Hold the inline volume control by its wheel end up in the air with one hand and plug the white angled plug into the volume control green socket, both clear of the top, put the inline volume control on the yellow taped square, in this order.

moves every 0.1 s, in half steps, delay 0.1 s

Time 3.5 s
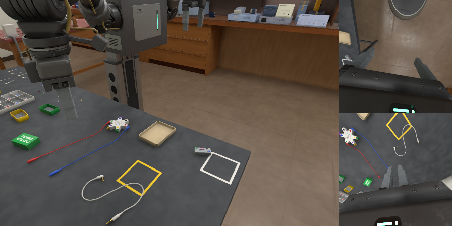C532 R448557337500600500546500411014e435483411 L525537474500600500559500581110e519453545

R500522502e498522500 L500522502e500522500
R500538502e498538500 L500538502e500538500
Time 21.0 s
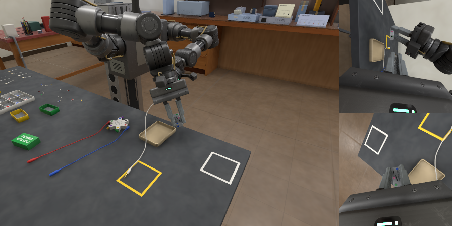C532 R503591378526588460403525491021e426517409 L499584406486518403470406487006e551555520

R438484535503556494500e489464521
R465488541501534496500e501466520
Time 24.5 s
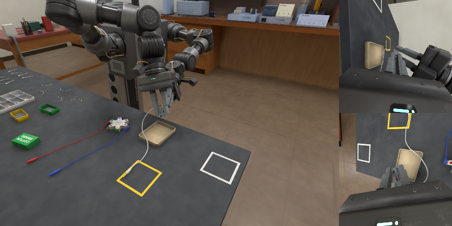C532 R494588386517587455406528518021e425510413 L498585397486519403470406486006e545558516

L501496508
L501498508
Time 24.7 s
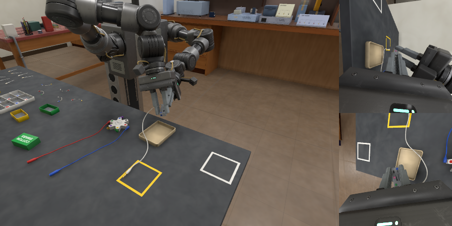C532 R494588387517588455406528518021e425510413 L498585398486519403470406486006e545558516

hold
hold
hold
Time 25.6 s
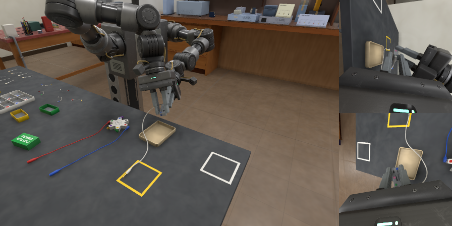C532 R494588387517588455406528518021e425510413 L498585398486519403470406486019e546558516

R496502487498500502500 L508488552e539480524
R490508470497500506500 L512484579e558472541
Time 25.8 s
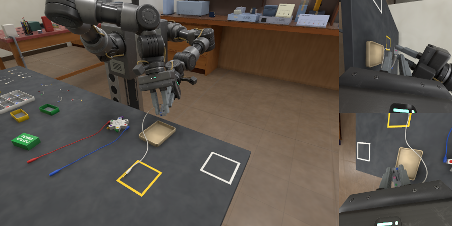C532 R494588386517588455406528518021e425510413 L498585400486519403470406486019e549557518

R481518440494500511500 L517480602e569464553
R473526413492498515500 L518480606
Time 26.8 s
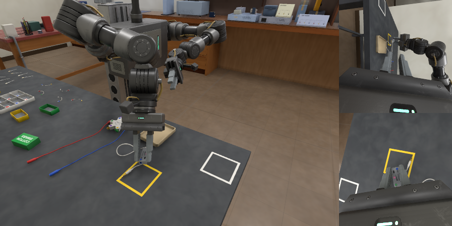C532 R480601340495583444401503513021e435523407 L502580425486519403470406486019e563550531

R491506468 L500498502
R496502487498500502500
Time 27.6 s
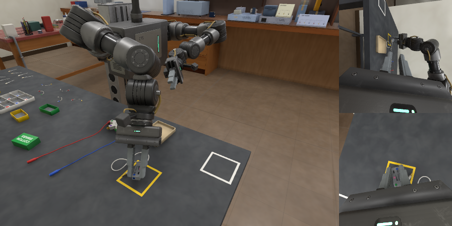C532 R478603335493581442401500512021e436525406 L502580425486519403470406486019e563550531

R510516500
R514524500
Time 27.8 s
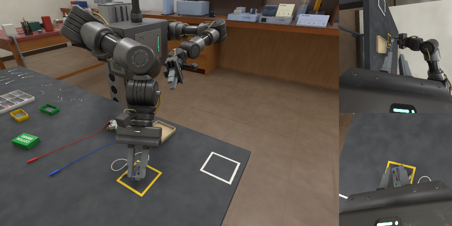C532 R479604335493581442401500512021e437526406 L502580425486518403470406486019e563550531

R514526500
R508520501
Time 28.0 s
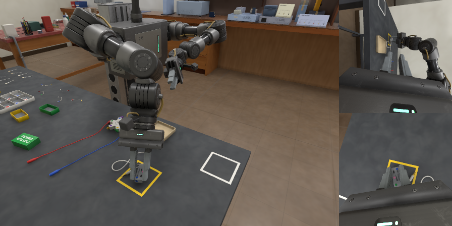C532 R481607334492581442401500512021e439527406 L502580425486519403470406486019e563550531

R502514500
hold
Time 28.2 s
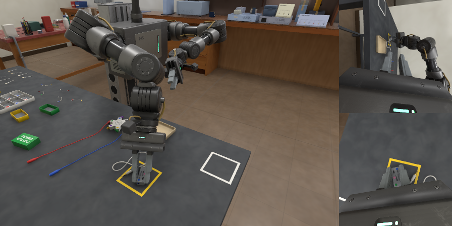C532 R481608334492581442401500512021e439528406 L502580425486519403470406486019e563550531

hold
hold
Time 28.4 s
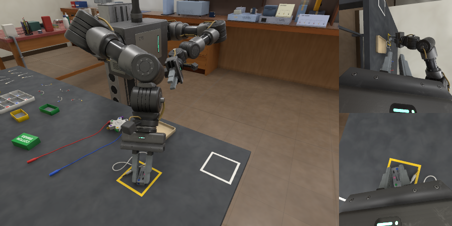C532 R481608335493581442401500512021e439528406 L502580425486518403470406486019e563550531

R500502500502500500510
R500502500502500500509
hold
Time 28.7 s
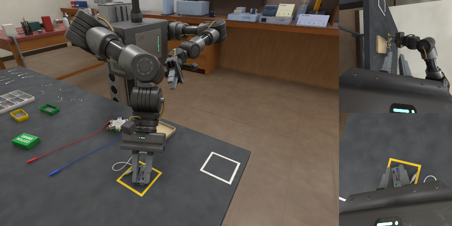C532 R481608335492582443401500512031e439528406 L502580425486518403470406486019e563550531

hold
hold
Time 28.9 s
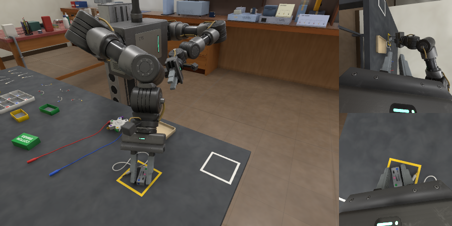C532 R481608334492582443401500512030e439529406 L502580425486519403470406486019e563550531

R500494500
R500484500
R500456500
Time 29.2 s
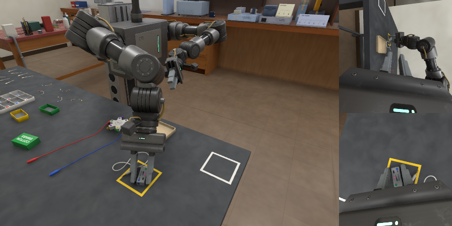C532 R481608334493582443401500512030e439528406 L502580425486519403470406486019e563550531

R500424500
R500394500
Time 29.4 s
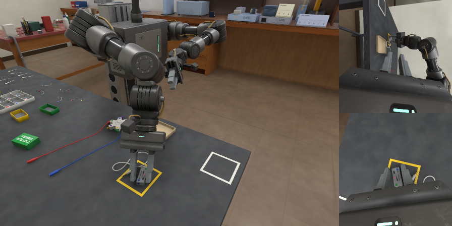C532 R481604334493582443401500512030e439525407 L502580425486519403470406486019e563550531

R500384502
R500400502
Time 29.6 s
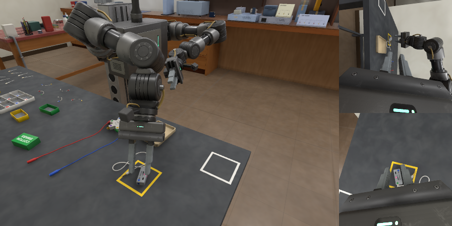C532 R481593334493582443401500512030e439519410 L502580425486518403470406486019e563550531

R500428500
R500462498
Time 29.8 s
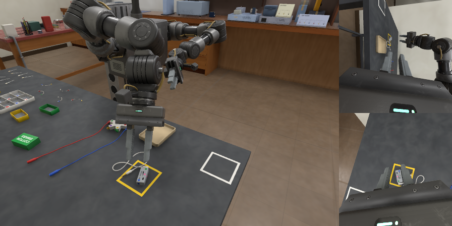C532 R481584335493582443401500512030e439516412 L502580425486518403470406486019e563550531

hold
hold
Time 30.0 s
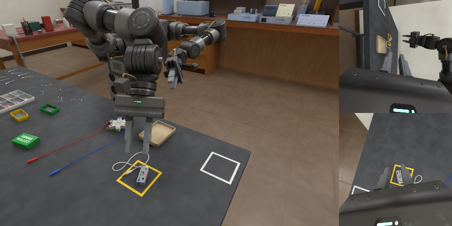C532 R481581334493582443401500512030e440515412 L502580425486518403470406486019e563550531

hold
hold
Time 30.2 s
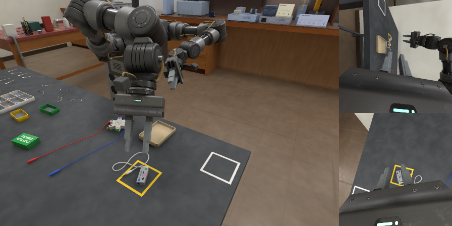C532 R481581334493582443401500512030e440515412 L502580425486519403470406486019e563550531

hold
hold
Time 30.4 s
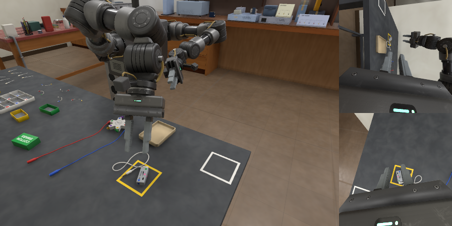C532 R481581334493582443401500512030e440515412 L502580425486518403470406486019e563550531

hold
R500500502
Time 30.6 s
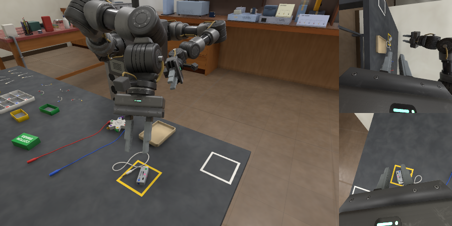C532 R481581334493582443401500512030e440515412 L502580425486519403470406486019e563550531

hold
hold
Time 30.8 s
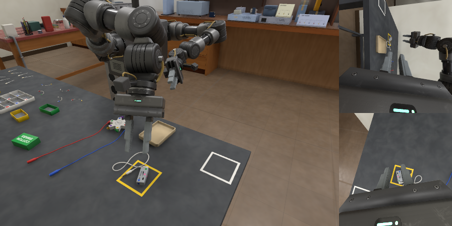C532 R481581334492582443401500512030e440515412 L502580425486519403470406486019e563550531

done
